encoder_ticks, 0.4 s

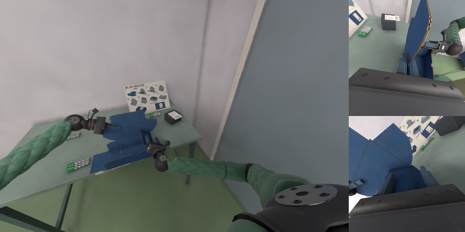R joints 25 39 -60 122 -44 -64 -61, 710 -100 949, 100 5 -1, 3 -79 -62, 68. L joints 55 46 -59 101 115 -53 -57, 781 85 1050, 3 -89 -45, -100 -1 -4, 4. Torso joints 752. Base. Camera 139 -32 1528, 75 -31 -58, -38 -93 0
2334,2490,1365,3441,1543,1320,1351,68,2676,2572,1375,3201,3354,1443,1397,4,752,0,0,2048

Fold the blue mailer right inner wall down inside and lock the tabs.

2352,2487,1326,3422,1513,1297,1238,68,2676,2569,1370,3205,3351,1450,1415,0,751,0,0,2048
